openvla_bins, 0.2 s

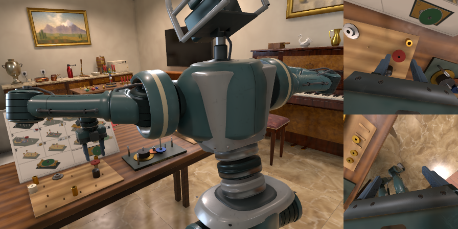R 376 -26 1060, 7 96 27, 100 -5 -7, 110. L -323 172 928, 7 96 28, 79 -22 57, 54. Base. Camera 1272, -6 -96 -28

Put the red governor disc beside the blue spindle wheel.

128 128 128 128 128 128 255 125 130 128 128 128 128 125 128 128 128
